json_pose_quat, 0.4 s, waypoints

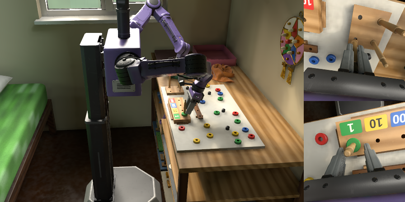R 377 -60 80, -34 -1 -94, -3 100 0, 42. L 381 251 109, 0 0 -100, -4 100 0, 11. Base. Camera 101 -1481 920, 5 88 -48, 100 -6 0
{"right": {"position": [0.377, -0.060, 0.080], "rotation": [0.173, 0.017, -0.985, 0.003], "gripper": 0.042}, "left": {"position": [0.381, 0.251, 0.109], "rotation": [0.001, 0.019, -1.000, 0.001], "gripper": 0.011}, "base": [0.000, 0.000, 0.000]}

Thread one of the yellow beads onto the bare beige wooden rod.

{"right": {"position": [0.456, -0.107, 0.068], "rotation": [0.174, 0.013, -0.985, 0.003]}, "left": {"position": [0.375, 0.161, 0.125], "rotation": [0.000, 0.019, -1.000, -0.001], "gripper": 0.000}}
